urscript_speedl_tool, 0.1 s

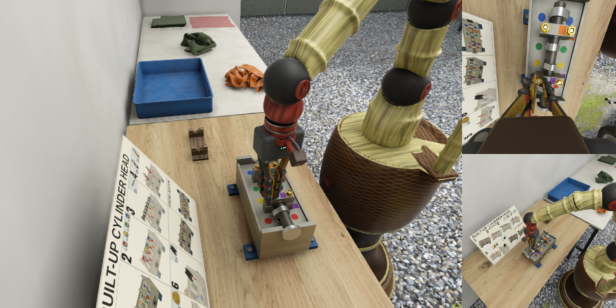R 100 499 480, 0 100 0, 94 0 35, 12. Base. Camera 659, 1 63 78, 100 -1 0

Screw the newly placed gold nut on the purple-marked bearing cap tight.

speedl(in_tool([-0.001, -0.004, 0.000, 0.00, 0.00, 0.78]), a=5)
rq_move(255)
set_base([0.000, 0.000, 0.00])
